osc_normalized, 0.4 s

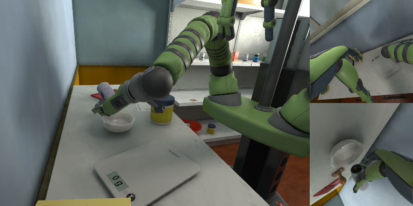R 719 -145 101, -21 -97 -15, 82 -9 -57, 52, tips 15 6 146, 23 73 144, 6 73 144. L 582 222 330, 0 0 -100, -100 0 0, 118, tips 15 27 141, 23 -110 144, 6 -110 144. Camera 930 442 318, -52 -78 -35, -84 53 7

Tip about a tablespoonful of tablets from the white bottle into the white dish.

[0.004, -0.016, -0.010, 0.106, 0.032, -0.002, 0.41, 0.006, 0.024, 0.006, 0.001, -0.016, -0.002, 0.000, -0.007, -0.002, 0.001, 0.002, -0.001, 0.000, 0.000, 0.000, -1.00, 0.000, 0.000, 0.000, 0.000, 0.000, 0.000, 0.000, 0.000, 0.000]
